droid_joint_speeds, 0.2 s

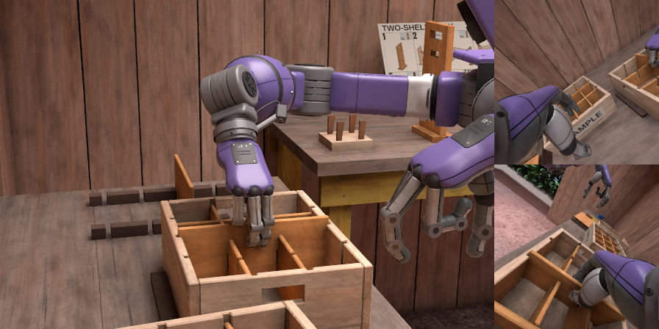R joints 127 28 -81 85 113 -67 -39, 539 23 101, 1 3 -100, -7 100 3, 2, tips 15 38 124, 24 55 125, 7 55 125, -10 43 56. L joints 150 95 -75 124 92 -87 32, 416 367 222, 6 -5 -100, -100 -2 -6, 64, tips 15 -7 125, 24 -85 126, 7 -86 125, -10 -40 66. Torso joints 272. Base. Camera 707 1003 506, -15 -95 -29, -99 16 0

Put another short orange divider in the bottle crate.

[-0.12, 0.01, -0.02, 0.04, -0.09, 0.09, -0.03, 1.00, 0.005, 0.000, 0.004, 0.000, 0.000, 0.000, 0.001, -0.007, -0.003, 0.000, 0.000, 0.000, 0.00, 0.00, 0.00, 0.00, 0.00, 0.00, 0.00, 0.34, 0.000, 0.000, 0.000, 0.000, 0.000, 0.000, 0.000, 0.000, 0.000, 0.000, 0.000, 0.000, 0.000, 0.000, 0.000, 0.00]
